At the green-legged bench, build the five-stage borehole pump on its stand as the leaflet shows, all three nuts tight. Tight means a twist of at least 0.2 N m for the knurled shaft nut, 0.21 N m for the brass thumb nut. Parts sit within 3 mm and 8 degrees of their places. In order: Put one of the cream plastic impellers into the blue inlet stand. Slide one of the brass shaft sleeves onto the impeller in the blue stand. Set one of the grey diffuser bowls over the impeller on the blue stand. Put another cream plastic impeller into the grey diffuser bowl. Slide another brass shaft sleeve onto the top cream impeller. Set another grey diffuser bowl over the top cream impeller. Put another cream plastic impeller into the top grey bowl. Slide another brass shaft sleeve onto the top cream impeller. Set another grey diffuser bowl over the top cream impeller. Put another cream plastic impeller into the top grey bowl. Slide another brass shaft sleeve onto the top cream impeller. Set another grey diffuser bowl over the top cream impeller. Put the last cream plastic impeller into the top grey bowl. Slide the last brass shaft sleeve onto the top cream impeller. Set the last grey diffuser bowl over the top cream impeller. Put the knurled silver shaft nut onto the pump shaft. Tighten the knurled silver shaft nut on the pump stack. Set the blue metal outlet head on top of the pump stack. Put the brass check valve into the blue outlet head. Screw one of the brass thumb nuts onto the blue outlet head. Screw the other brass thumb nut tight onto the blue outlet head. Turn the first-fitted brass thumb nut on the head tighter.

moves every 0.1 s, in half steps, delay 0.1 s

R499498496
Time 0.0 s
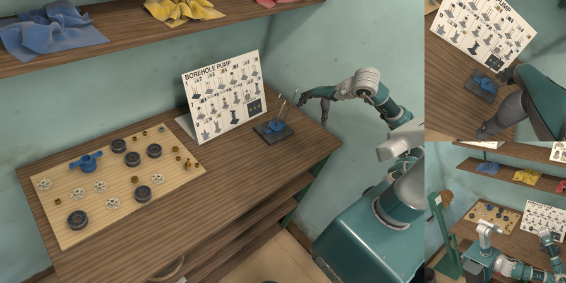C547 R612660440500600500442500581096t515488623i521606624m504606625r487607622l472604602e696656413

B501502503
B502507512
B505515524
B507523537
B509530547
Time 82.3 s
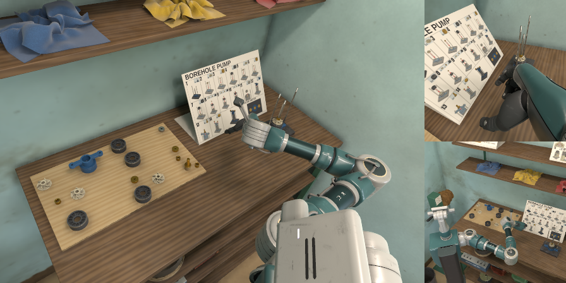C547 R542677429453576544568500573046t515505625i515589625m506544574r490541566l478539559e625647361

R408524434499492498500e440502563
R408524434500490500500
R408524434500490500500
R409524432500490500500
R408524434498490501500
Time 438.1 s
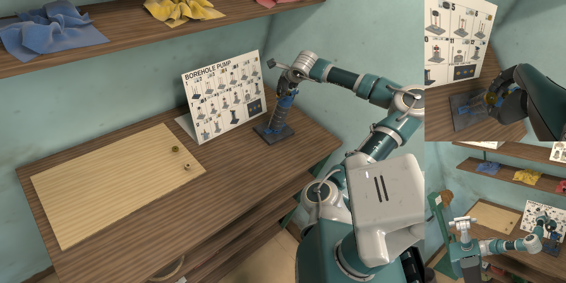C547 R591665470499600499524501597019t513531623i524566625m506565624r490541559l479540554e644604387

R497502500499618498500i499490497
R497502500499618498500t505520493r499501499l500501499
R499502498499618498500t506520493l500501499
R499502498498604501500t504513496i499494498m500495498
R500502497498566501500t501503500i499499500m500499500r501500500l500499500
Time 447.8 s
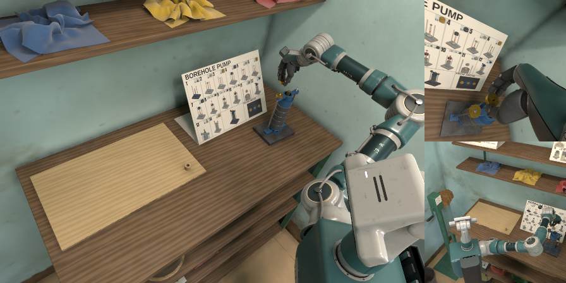C547 R593652477500600500481500598021t515530624i523564626m506566625r490543556l478542551e649610387

R577498531500492500500
R558498522
R534500513
R512500503
Rt500510498i499493498
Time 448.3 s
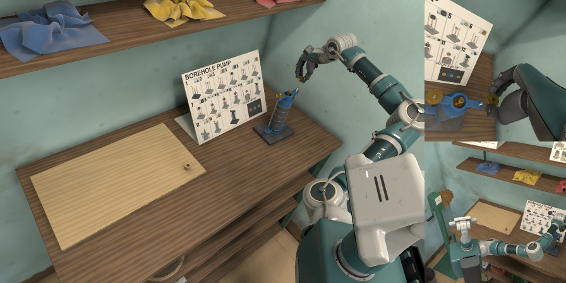C547 R611652484499600500476499597021t515530624i523564626m506566625r490543556l478542551e653617386

R496498498502498499500
hold
R498498497500500500500
R495506496498500501500
R490520493498500504500
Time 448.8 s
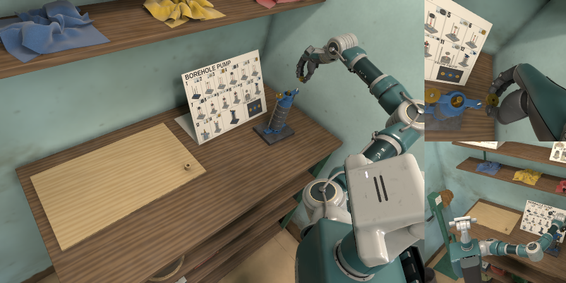C547 R611652485500600501475499597021t514529625i523564625m506566625r490543556l478542551e653617386

R488530494496500505500
R495532496
R497524500
R500518500
R498510501t501512497
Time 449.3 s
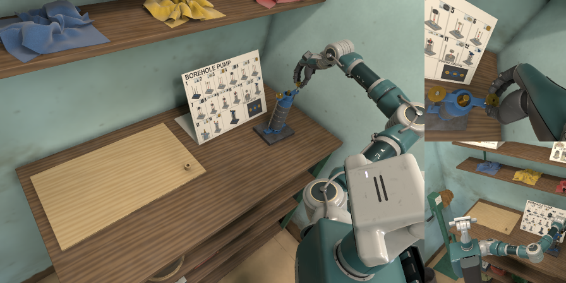C547 R610659484497600499475501597021t514529625i523563625m506566625r490543556l478542551e654619387

R498508501
R500506500
R499504498
hold
hold
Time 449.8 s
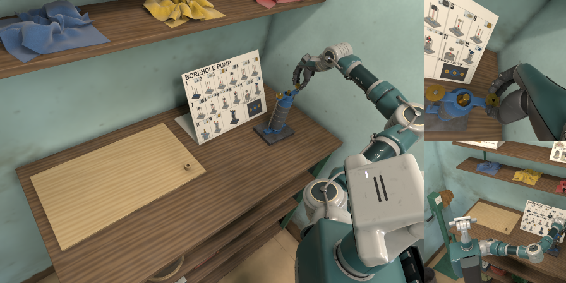C547 R610661485497600499475501597021t514529625i523563625m506566625r490543556l478542551e654620387

hold
hold
R496500498
R493500497
hold
R496498498
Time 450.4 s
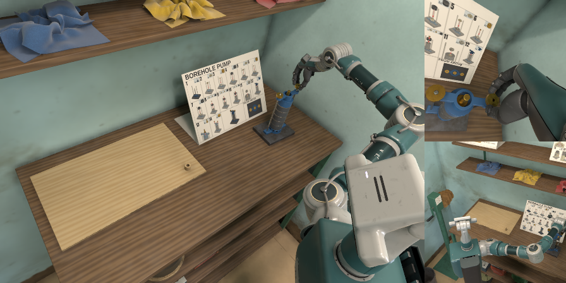C547 R610662485497600499475501597021t514529625i523563625m506566625r490543556l478542551e654620387

hold
hold
R496504498
R495508496500500497500
R493512497502500496500
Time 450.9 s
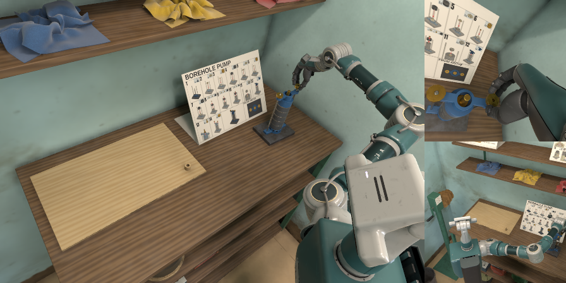C547 R610662485497600499475501597021t514529625i523563625m506566625r490543556l478542551e654620387

R493510497502500496500
Rt503512497
R496504498
hold
R494500499
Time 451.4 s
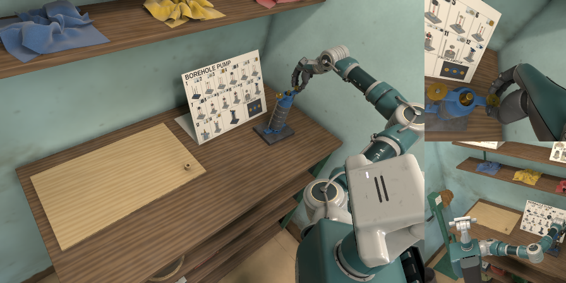C547 R610664485499600499475500597020t514529625i523562625m506565625r490543556l478542551e654620387

R494500499502506499500t503515496m500494498
R496500498500538497500t504522493i499491497m500491497r499500501l500500501
R496500498499574498500t504524492m500491497r499500500e463440507
R496500498500598500500t503524492i498490497m500489497
R496500498501608502500m500488496l501500500
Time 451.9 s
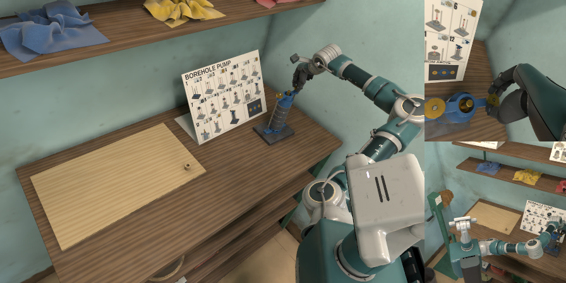C547 R610664485500600499509501600019t515530624i524562625m506566625r490543556l478542551e650613387

R498500497500614500500
R499500496500618500500e405478559
R498502494499618498500t503521493i498488496m500487495r500501500
R498502494497618500500
R497502492497618500500
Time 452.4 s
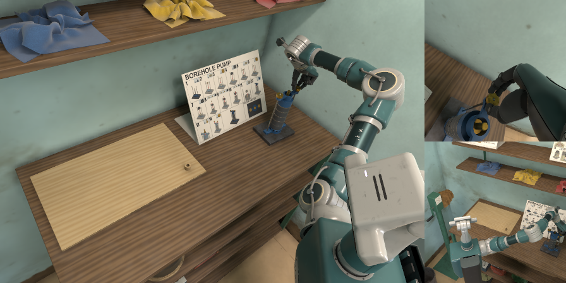C547 R610664485500600500589500546019t516531624i524563626m506566626r490543556l478542551e630602397

R497504492498618501500t502520493i498488496
R497504490498590501500t500510497i499494498m500494498
R497504490498548501500t499500500i499500500m500500501
R496504488498516501500t499499500i500501500m500501500
R496504491t499499500i499501500m500502500
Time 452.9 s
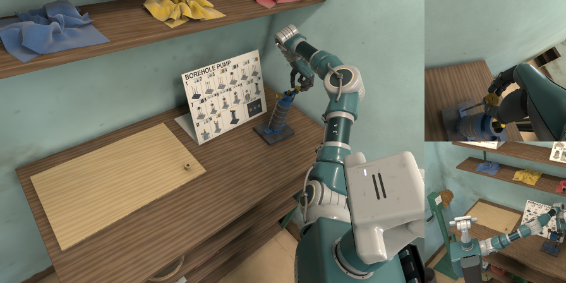C547 R611664485501600501597499474021t517529625i524565626m507567626r490543556l478542551e611611411

Rt499498499i500501499m500502499
Rt499498500m500503500
Rm500502500
R498498497498470501500i499499500m500499500e506480488
R499496498500426500500i499498500m500499500
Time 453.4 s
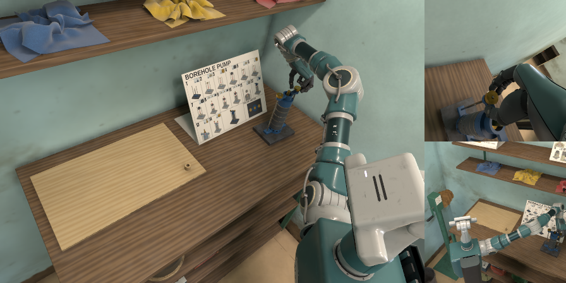C547 R610664485500600500597500475028t516527625i524569625m507570626r490543556l478542551e610611411

R500494497501394502500
R502494496501384502500
R500496497500384500500i499497500
R499498498502384499500
R499500498500384500500i500497500
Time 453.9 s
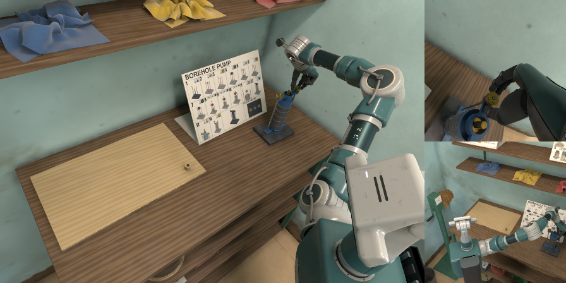C547 R610664485500600499577500563027t516526625i523568626m507569626r490543556l478542551e627600397

R500498497501384502500i500498499
R502498499501388502500e589572473
R502498499501396502500i500499499
R500498500500412500500t499504500m500495500r500497510l501497508
R499498498502446499500t500505499m500497499
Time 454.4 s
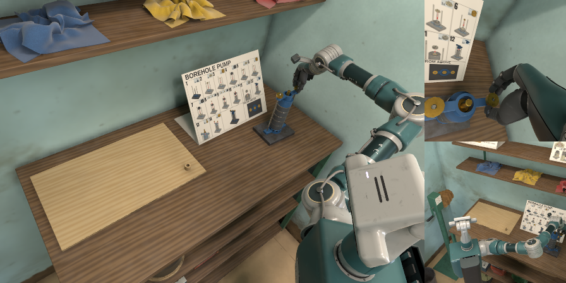C547 R610664485500600499491501600026t516526625i523566625m507569626r490543556l478542551e650611387

R496498498502488499500t500512497i500496499m499494498r500498506l500498505
R496498498500540500500t501520493i499492498m499492496r500501498l500501498
R496500498500578500500t501523492i499490497m499491496r500500497l501500497e454436508
R496498498500600500500m500490496r500500497l501501497
R497498500500608500500t503521493i499490497r500500497l501501498
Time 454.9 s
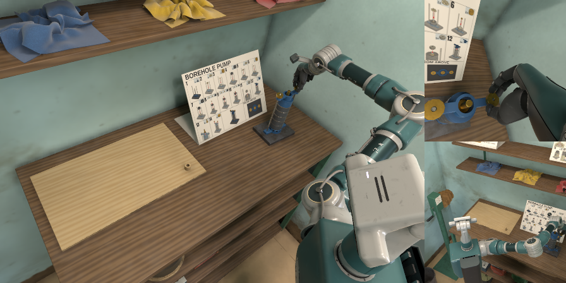C547 R610664484500600499512501599020t514530624i523564625m506566625r490541562l479539556e649610387

R497500500500612500500m500489496l500501498
R496500498502616499500r500501497l500500498
R496500498500618500500e402506569
R496500495500618500500t504520493r500501497l500501498
R496502495498618501500
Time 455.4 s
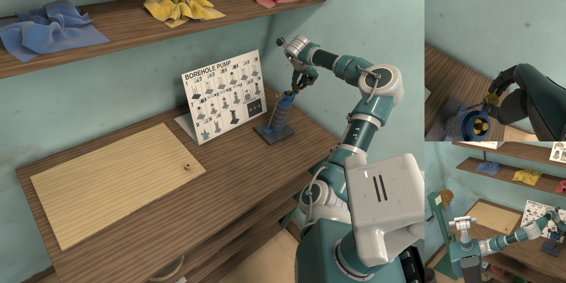C547 R610664485500600500590500543019t514530624i524564625m506566625r490541558l479540553e626599397

R498502494498616501500t504518495i498491498m500490497
R497502492498586501500t501508498i499496499m500496499r500500501
R497502492498542501500t499499500i500499500m500500499l500499501
R497502492498480501500t499498500i500500499m500501500
R496500495498424501500t499498500i500500499m500501500
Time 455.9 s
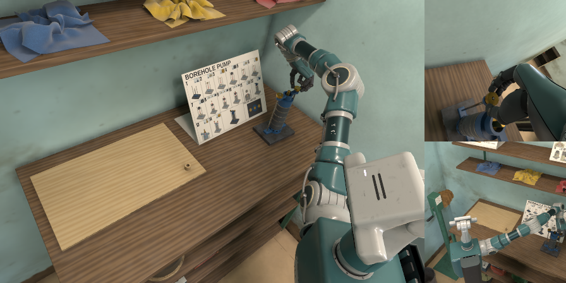C547 R610664485501600500597499476022t515530624i524566625m506567625r490542558l478541552e609609410

R496498495500392503500
R498498497500382503500
R499498498500380500500
R499498498500380500500e601506445
R499498498500382500500i499498500m500499499
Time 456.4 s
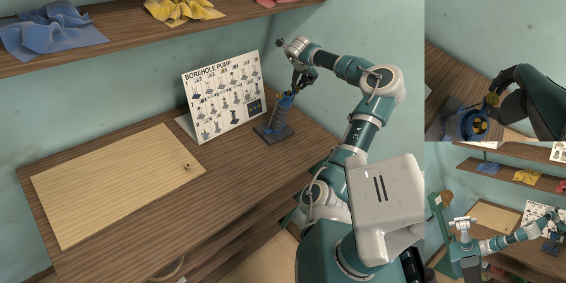C547 R610664485501600499577500564024t514528624i524567624m506569625r490542558l478540552e627599397

R500498497501382502500
R500498497501388502500
R500498497501394502500
R499500498501414502500t501499501i500498501m500497501r500499508l501499507
R499500498501450502500t501499500
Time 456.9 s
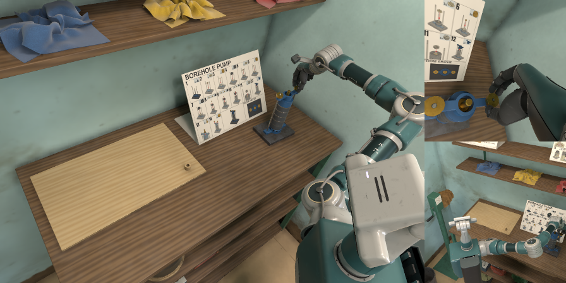C547 R610664485500600499490501599024t515527624i524565625m506568625r490542558l478540553e650611386

R498500497500494500500m500496501
R495498496500544500500t500508498i500498499m500499499e476464505
R495498496500580500500t501514497i499496498m500497498r500500497l500500498
R495498496502600499500t501515496i499495498m500495497l501500497
R497498500502608499500t502515496i499494498m500492497e413440536
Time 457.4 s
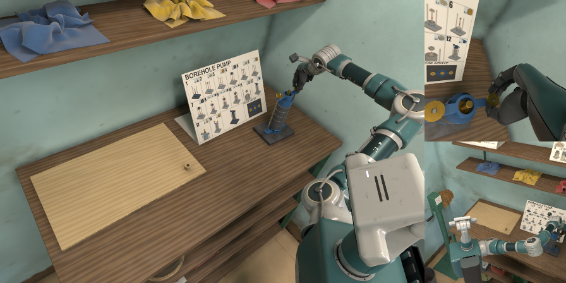C547 R610664485500600499513501599021t515529624i524564625m506566625r490541564l479539558e649609386

R497500500500614500500t502513496i499493498r500500497l501501497
R497500500500616500500t502515496i499492498m500490496
R498500497500618500500t502517495i498491498m500489496r500500497l500500498
R496500495500618500500t502519494i498490497m499488495r500500497l500500498
R498502494500618500500l500500498
